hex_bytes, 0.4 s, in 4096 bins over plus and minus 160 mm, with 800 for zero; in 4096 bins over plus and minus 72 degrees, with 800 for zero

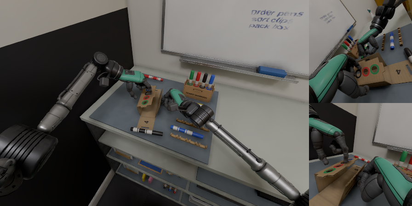R 39 433 455, -56 74 37, 2 -44 90, 0, tips 21 44 80, 17 48 125, 6 44 74, -10 40 66, -22 39 60. L -53 398 467, 26 97 4, -95 26 -17, 33, tips 15 -13 124, 15 -80 125, 6 -44 74, -10 -40 66, -21 -39 60. Base. Head -2 36. Camera 490, 0 69 72, 100 0 0

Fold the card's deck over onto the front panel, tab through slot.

83180480A800800800FFF80080080080080080080080080080080080080080080083978F8CA800800800A6C800800800800800800800800800800800800800800800800800800800800
